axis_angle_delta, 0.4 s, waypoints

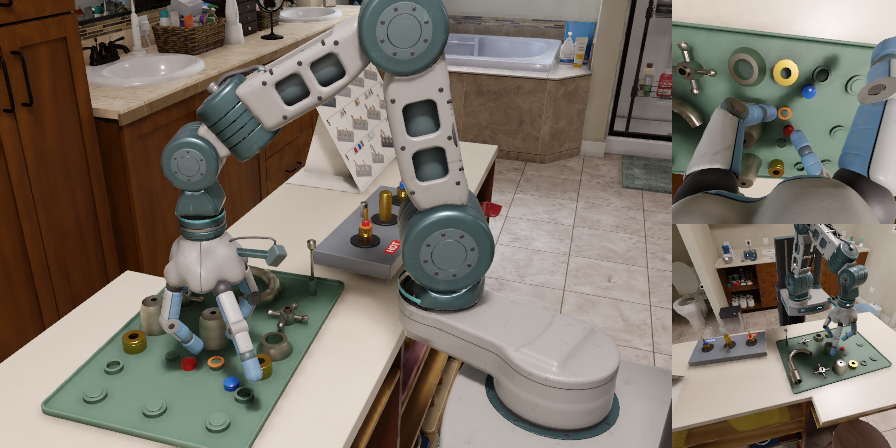R 505 38 58, 0 0 -100, 60 80 0, 34, tips 0 -26 157, 124 0 138, 0 27 158, -124 0 138. Base. Camera 83 696 589, 31 -85 -43, -94 -34 -1

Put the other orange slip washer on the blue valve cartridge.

position: 0.1 0.1 -2.5; rotation: -0.52 -0.46 -0.72 0.7; gripper: 2.1; thumb: 0.0 0.7 -0.1; index: -0.3 0.0 0.3; middle: 0.0 -1.0 -0.2; ring: 0.3 0.0 0.2
